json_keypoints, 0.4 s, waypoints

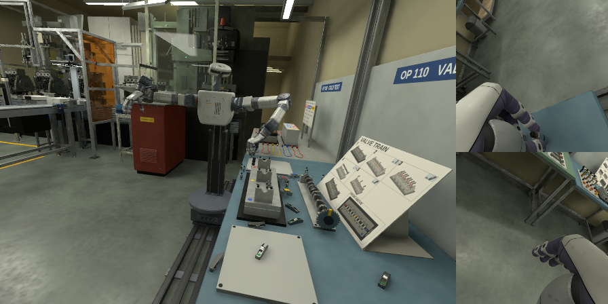R 544 -420 1103, 0 0 -100, 95 -30 0, 96, tips 15 -12 123, 21 106 124, 4 106 125, -13 107 122, -28 104 102. L 462 359 890, 0 0 -100, -26 97 0, 1, tips 15 -35 125, 16 -59 127, 6 -44 74, -10 -40 66, -21 -39 60. Base. Camera 1787 412 1270, -95 -15 -28, -18 98 7
{"right": {"points": [543.7, -420.4, 1223.1, 488.7, -403.1, 1103.0, 599.5, -437.6, 1103.3], "thumb": [14.9, -12.0, 123.1], "index": [21.1, 105.7, 124.2], "middle": [4.0, 106.3, 125.3], "ring": [-12.5, 106.7, 121.6], "little": [-28.1, 104.4, 102.2]}, "left": {"points": [461.7, 358.9, 1010.5, 459.4, 368.8, 890.4, 464.8, 348.7, 890.5], "thumb": [14.7, -35.2, 125.4], "index": [15.6, -58.5, 126.5], "middle": [6.5, -43.7, 74.3], "ring": [-9.8, -39.9, 66.2], "little": [-21.3, -39.2, 59.8]}, "base": [0.0, 0.0, 0.000]}

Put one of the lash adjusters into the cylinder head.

{"right": {"points": [543.9, -420.4, 1223.1, 488.9, -403.0, 1102.9, 599.6, -437.5, 1103.2]}, "left": {"points": [461.7, 359.1, 1016.7, 459.5, 368.6, 896.6, 464.7, 349.3, 896.7], "thumb": [16.7, -47.3, 120.6], "index": [17.6, -46.5, 121.5], "middle": [6.5, -43.8, 69.1], "ring": [-9.7, -40.4, 61.4], "little": [-20.3, -40.3, 55.1]}}
